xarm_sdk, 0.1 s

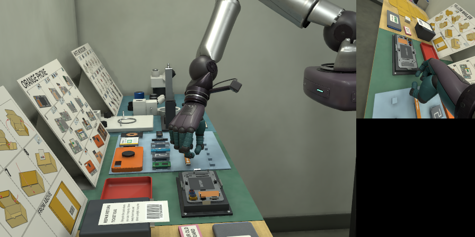R 502 162 44, -4 5 -100, 53 85 2, 6, tips 17 31 107, 18 62 108, 7 44 74, -10 40 66, -21 39 60. Base. Camera 590 1147 406, -5 -97 -25, -100 6 -2
arm.set_servo_cartesian([501.6, 161.7, 43.8, 178.9, -3.6, 148.0])
arm.set_gripper_position(57)
arm.move_thumb(17.4, 31.5, 106.7)
arm.move_index(17.8, 62.1, 107.8)
arm.move_middle(6.5, 43.8, 73.7)
arm.move_ring(-9.8, 40.0, 65.8)
arm.move_little(-21.2, 39.3, 59.8)
base.move(0.0, 0.0, 0.0)

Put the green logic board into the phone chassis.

arm.set_servo_cartesian([545.7, 133.2, 42.2, 179.0, -1.4, 167.0])
arm.set_gripper_position(59)
arm.move_thumb(17.5, 31.5, 106.7)
arm.move_index(17.4, 61.8, 107.7)
arm.move_middle(6.5, 44.1, 73.1)
arm.move_ring(-9.9, 39.9, 65.8)
arm.move_little(-21.7, 39.3, 59.2)
